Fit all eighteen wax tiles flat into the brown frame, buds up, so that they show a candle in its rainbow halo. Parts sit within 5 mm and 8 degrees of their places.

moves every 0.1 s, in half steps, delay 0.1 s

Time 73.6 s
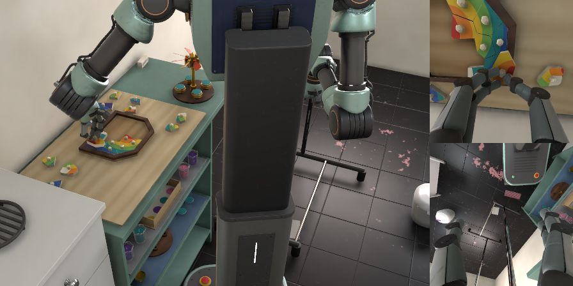C539 R584750589500600500401500488126t500425646i512574647m488574647e595696511 L406771590499600510457509410004t500512645i512488647m488493646e423686513

L612498572501516497500
L597504562501514497500
L575512550502512499500
L546520528502508499500
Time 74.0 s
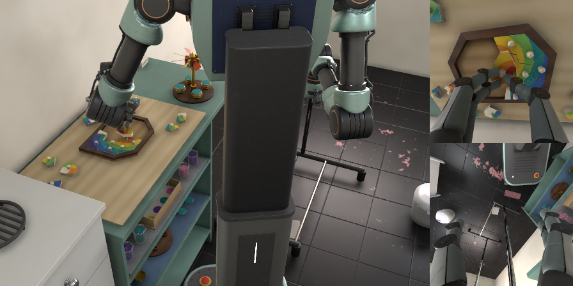C539 R584750589500600500401500488126t500425646i512574647m488574647e595696511 L427772604502599510448509415004t500512645i512488647m488493646e440697523

L523524511
L508520502
L502512499
hold
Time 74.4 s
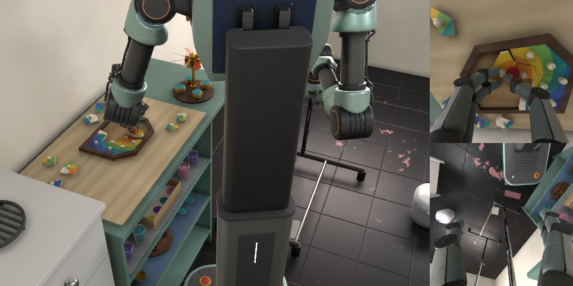C539 R584750589500600500401500488126t500425646i512574647m488574647e595696511 L432777608502599511446510417004t500512645i512488647m488493646e444698526

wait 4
L501498497
hold
hold
hold
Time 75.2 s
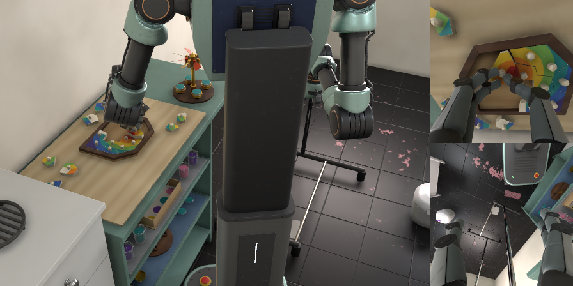C539 R584750589500600500401500488126t500425646i512574647m488574647e595696511 L432777607502599511446510417004t500512645i512488647m488493646e444698525

L502500499500502500500
L503502501498504501500
L503508501
L502512499500502500500
L502512496
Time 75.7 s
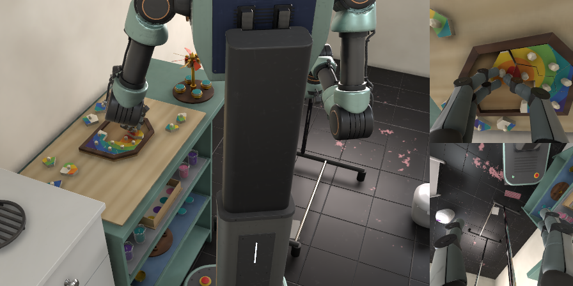C539 R584750589500600500401500488126t500425646i512574647m488574647e595696511 L432779607502599510444510418004t500512645i512488647m488493646e445699526

L501508494
L501506494
L500506496
hold
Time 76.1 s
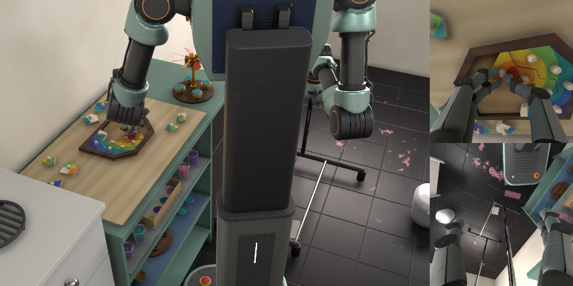C539 R584750589500600500401500488126t500425646i512574647m488574647e595696511 L432781607503599510444510418004t500512645i512488647m488493646e445699526

hold
L502498499
hold
Lt500499500
Li500501500
L502500499t500501500i500499500m500499500
Lt500502500i500498500m500497500
Lt500504500i500496500m500496500
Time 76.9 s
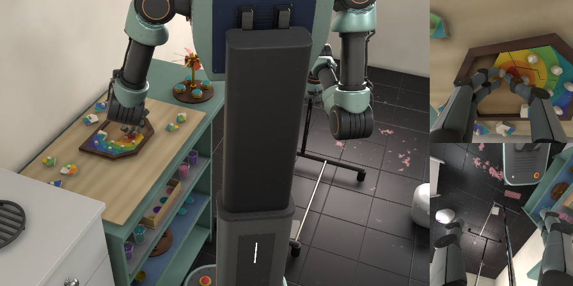C539 R584750589500600500401500488126t500425646i512574647m488574647e595696511 L432781607502599510444510418006t500513645i512487647m488493646e445699527

Lt500505500i500495500m500495500
L501492497t500506500m500492501
L501478497t500506500
L499466498t500503500
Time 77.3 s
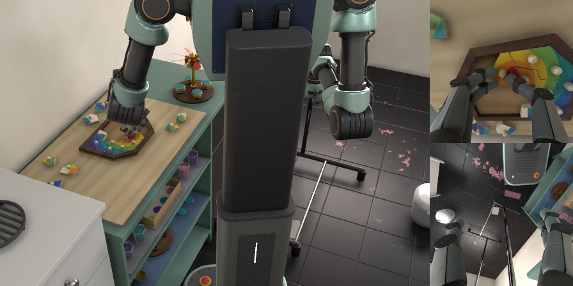C539 R584750589500600500401500488126t500425646i512574647m488574647e595696511 L432779607502599510444510418017t500519645i512483647m488485646e445699526

L487462498501494502500t500500501m500497500
L469464496501488502500t500499500
L439474493499474503500
L410486492498464504500
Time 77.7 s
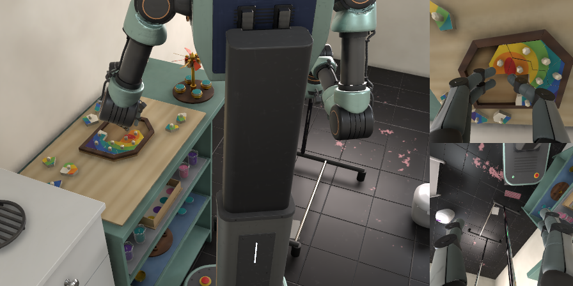C539 R584750589500600500401500488126t500425646i512574647m488574647e595696511 L426773606500599510451509413019t500519646i512482647m488483646e439696524

L393490490498458504500
L389490491498456504500
L389488491498454504500
L393488490498456504500
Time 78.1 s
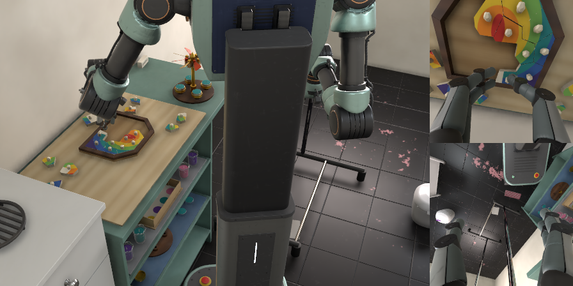C539 R584750589500600500401500488126t500425646i512574647m488574647e595696511 L403771605495600508480506402019t500519645i512482647m488483646e427690527

L409490493497462502500
L433492494497472502500
L457494496499482503500
L479496496499490503500
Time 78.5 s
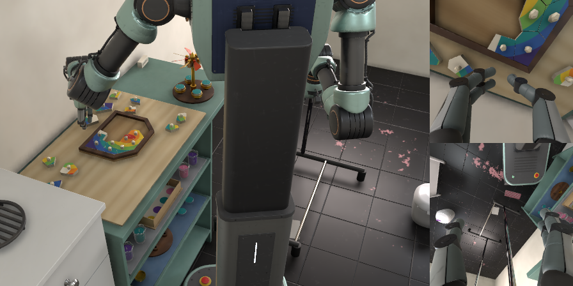C539 R584750589500600500401500488126t500425646i512574647m488574647e595696511 L388770604493600504502504400019t500519645i512482647m488483646e421686531

hold
hold
hold
hold
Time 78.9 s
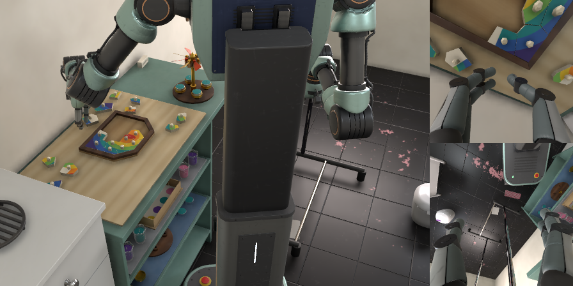C539 R584750589500600500401500488126t500425646i512574647m488574647e595696511 L387770603492600504503504400019t500519645i512482647m488483646e421686532

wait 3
B504499497
B514496490
B529491480
B542487471
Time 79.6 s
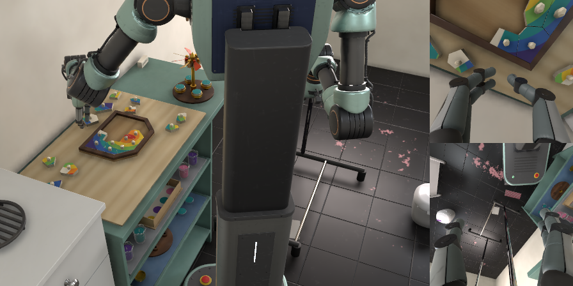C539 R586750590500600501400500490126t500425646i512574647m488574647e596696514 L389770608492600505501505400019t500519645i512482647m488483646e422686540

B553484464
B559481460
B559481460
B554482463
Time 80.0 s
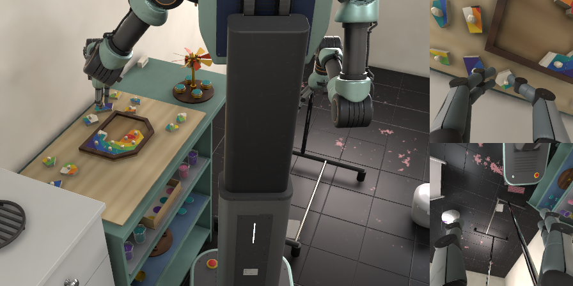C539 R598750608500600500400500500126t500425646i512574647m488574647e600696531 L404770646493600505491504400019t500519645i512482647m488483646e431686575

B543486469
B531490477
B516495488
hold
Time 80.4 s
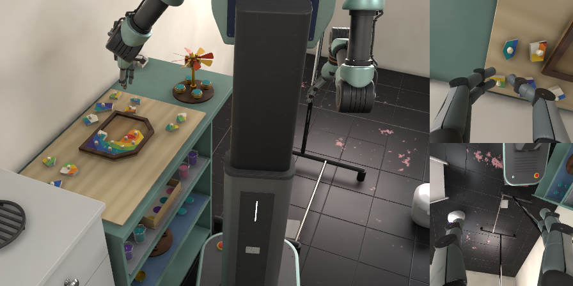C539 R609751620500600499400500508126t500425646i512574647m488574647e604696540 L418770673493600505483504401019t500519645i512482647m488483646e437686595

hold
hold
hold
hold
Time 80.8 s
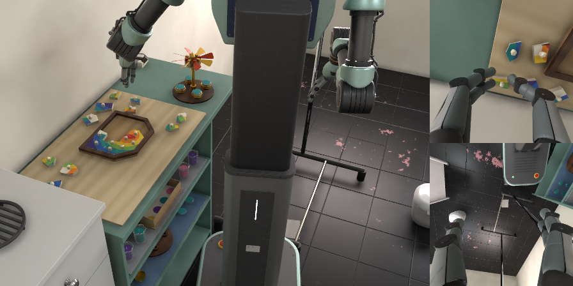C539 R608750618500600500400500509126t500425646i512574647m488574647e603696540 L418770671493600506483505402019t500519645i512482647m488483646e437686595

L506498506
hold
hold
hold
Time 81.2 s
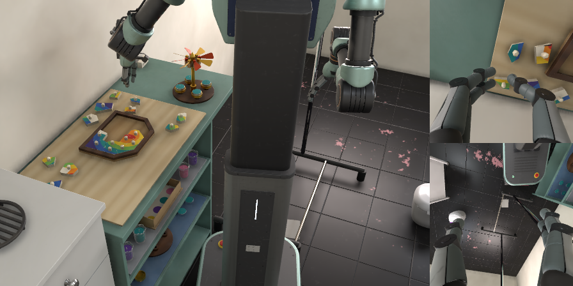C539 R609751620500600500400500509126t500425646i512574647m488574647e604696540 L418770673493600505483504402019t500519645i512482647m488483646e437686596

hold
L494500499500490500500
L487502498500478500500
L472504496500458500500
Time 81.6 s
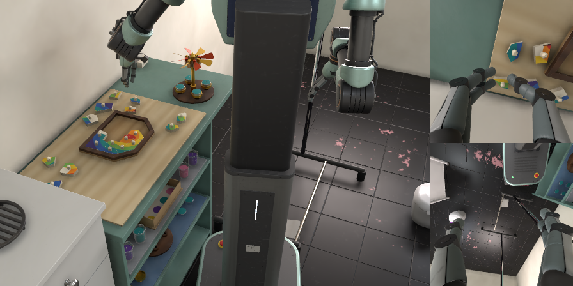C539 R609750619500600500400500509126t500425646i512574647m488574647e604696540 L417770673493600505488504401019t500519645i512482647m488483646e437686596

L458506493500440500500
L450508491500428500500
L448508492501426502500
L456512494501436502500
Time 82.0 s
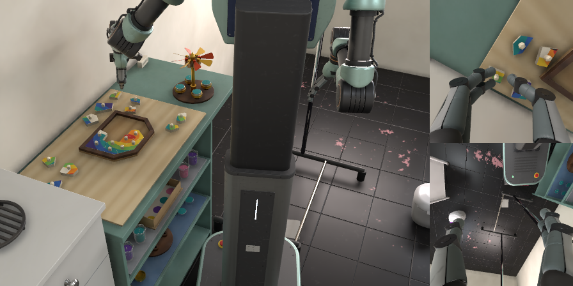C539 R609750619500600500400500509126t500425646i512574647m488574647e604696540 L409772671492600501530504405019t500519645i512482647m488483646e437684601

L465514493501450502500
L481518495500470500500
L491518496500484500500
L499514498
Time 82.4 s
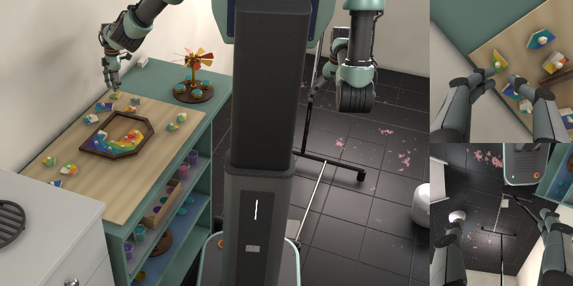C539 R609750619500600500400500509126t500425646i512574647m488574647e604696540 L402776671491600499558504418019t500519645i512482647m488483646e438683607

L501508497501498502500
hold
hold
hold
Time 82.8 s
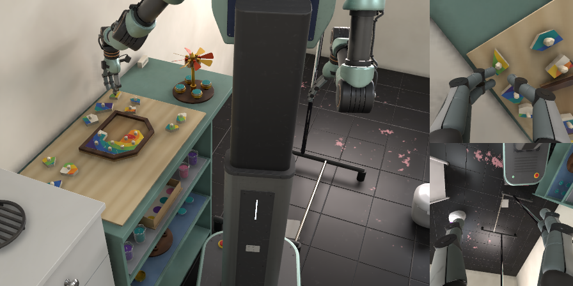C539 R609750619500600500400500509126t500425646i512574647m488574647e604696540 L402778671491600499559505420019t500519645i512482647m488483646e439683608

hold
hold
L501496497
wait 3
L499502506
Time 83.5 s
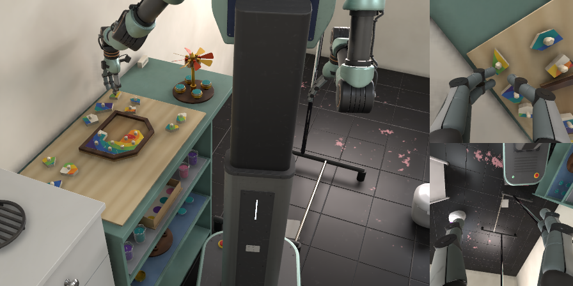C539 R609750619500600500400500509126t500425646i512574647m488574647e604696540 L402777671491600499559505419019t500519645i512482647m488483646e439683608

L500508512502502499500
L502514511
L502518503500502500500
L502516499
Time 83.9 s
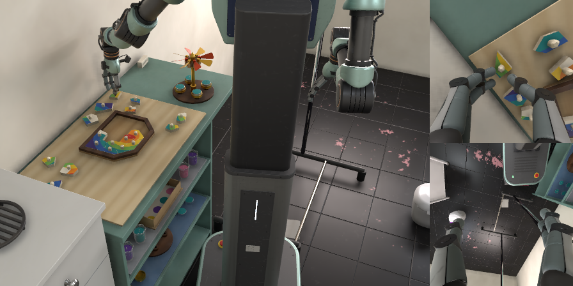C539 R609750619500600500400500509126t500425646i512574647m488574647e604696540 L401780673492600500558505419019t500519645i512482647m488483646e441682613

L503512498
hold
hold
L501498497
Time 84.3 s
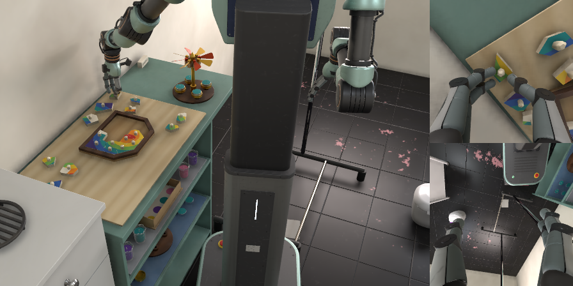C539 R609750619500600500400500509126t500425646i512574647m488574647e604696540 L402782673491600499558504419019t500519645i512482647m488483646e442682615

L501498497
hold
Lt500496500i500506499m500504500
L502498499t500495500
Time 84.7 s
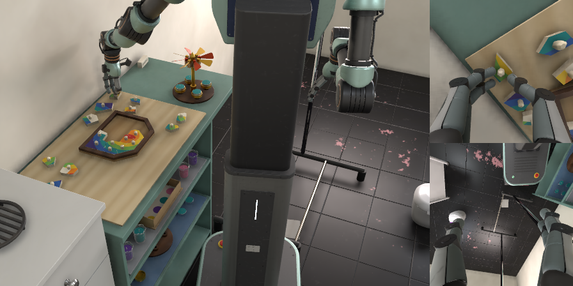C539 R609750619500600500400500509126t500425646i512574647m488574647e604696540 L402783673491600499558504419018t500518645i512483647m488483646e442682615

L502500499i500506499m500504500
Lt500495500i500505500m500505500
L502498499t500495500i500505500
Lt500495500i500502500m500505500
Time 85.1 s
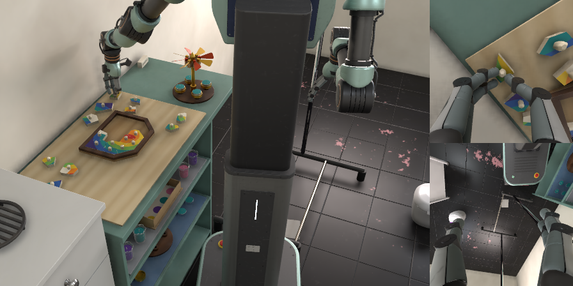C539 R609750619500600500400500509126t500425646i512574647m488574647e604696540 L402783673491600499558504419007t500513646i512489647m488488646e442682616

L501492497t500501500i500499500m500505500
L501480497m500505500
L500468496m500505500
L507458489500512500500t500496499i500504499m500501500
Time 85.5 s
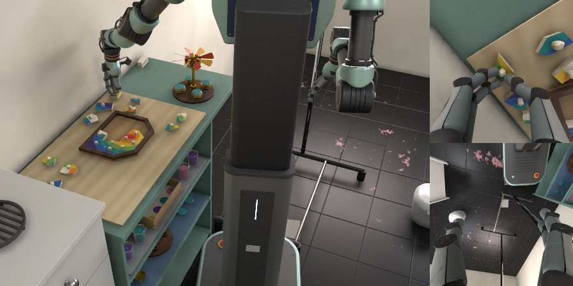C539 R609750619500600500400500509126t500425646i512574647m488574647e604696540 L402780673491600499558504419006t500514646i512488647m488494647e441682612

L515456474500526500500t500494498m500500499
L528460454502548499500i500504499
L540470438503566498500t500498500i500503500m500502500
L551480422503584498500t500497501i500505500
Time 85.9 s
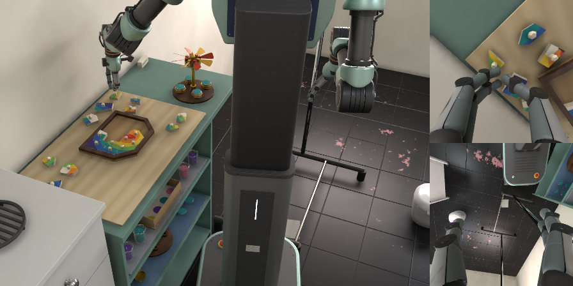C539 R609750619500600500400500509126t500425646i512574647m488574647e604696540 L406772665492600503531505405000t500509644i512492646m488494646e433682593

L555490417503592498500
L555496417502594499500t500499500i500501500m500499500
L556498416501596497500t500498499i500502499m500503499
L544498433501574497500t500497499i500502499
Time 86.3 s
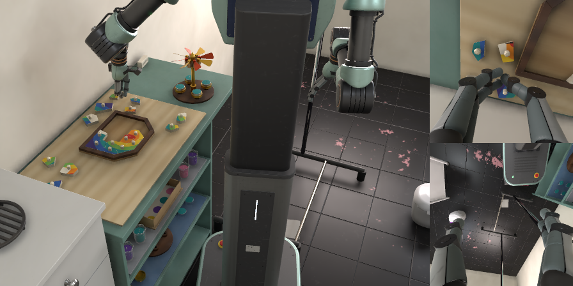C539 R609750619500600500400500509126t500425646i512574647m488574647e604696540 L417771648496600508467507406000t500507645i512495646m488495646e424674574

L523498465501538497500
Lt500498499
hold
hold
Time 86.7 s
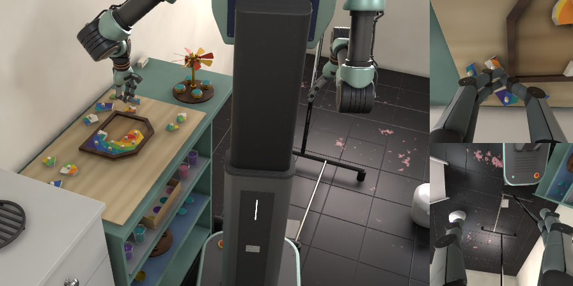C539 R609750619500600500400500509126t500425646i512574647m488574647e604696540 L420771644499600509451507413000t500506645i512495646m488496646e422671571

L498498504500492500500t500501500i500499500m500499500
L495498510501482502500t500507500i500493500m500493500
L485500526499460503500t500511501i500488501m500487501
L476502541498440501500t500511501i500488501m500487501
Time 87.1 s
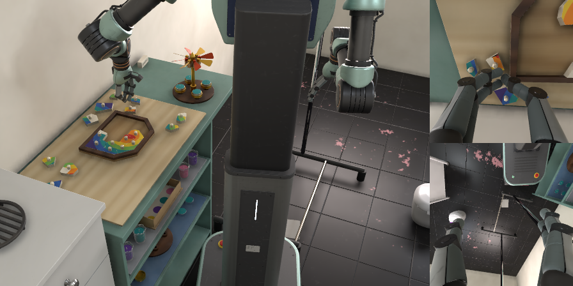C539 R609750619500600500400500509126t500425646i512574647m488574647e604696540 L418772646497600509464507407003t500511645i512491646m488491646e424673573

L469502552498426501500
L466502556498420501500i500496500m500496500
L466502559498420501500
L466502556499420503500
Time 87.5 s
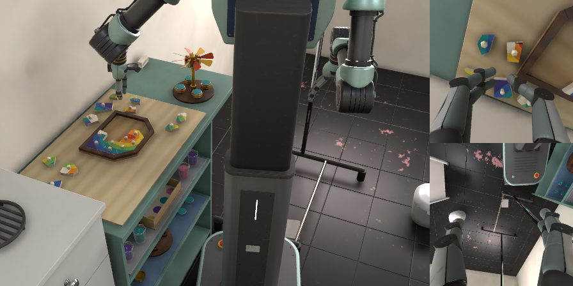C539 R609750619500600500400500509126t500425646i512574647m488574647e604696540 L411772657493600504516505401018t500518646i512483647m488483647e429680584

L466502556499418503500
L467502553498420501500
L471504548498432501500
L476508538498446501500
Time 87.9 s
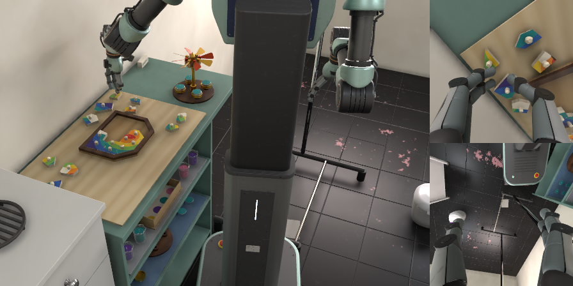C539 R609750619500600500400500509126t500425646i512574647m488574647e604696540 L404773669492600499565504424019t500519646i512482647m488483647e436683602

L486514523498464501500
L492516510501480502500
L498514501
L499508498
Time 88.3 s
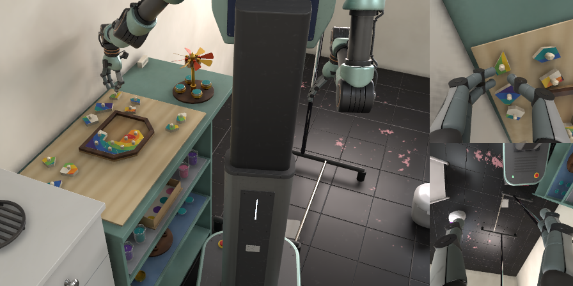C539 R609750619500600500400500509126t500425646i512574647m488574647e604696540 L402777672492600497578504437019t500519646i512482647m488483647e440682611

L502502499
L502500499500500500500
hold
hold
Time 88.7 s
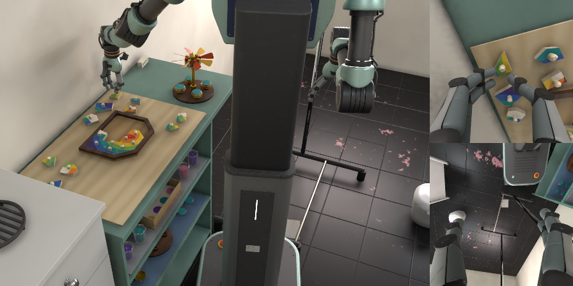C539 R609750619500600500400500509126t500425646i512574647m488574647e604696540 L402778672492600497578504437019t500519646i512482647m488483647e440682612

L503510498
L505520497
L503522498
L502514499
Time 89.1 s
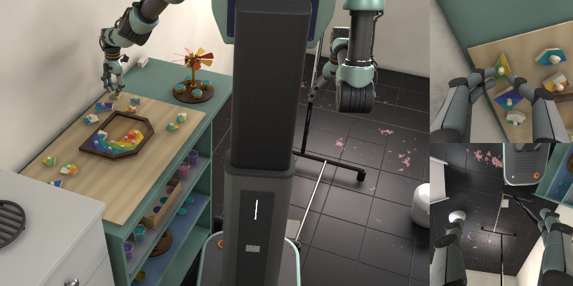C539 R609750619500600500400500509126t500425646i512574647m488574647e604696540 L402781672492600497578504437019t500519646i512482647m488483647e442682615

L502506499
hold
hold
hold
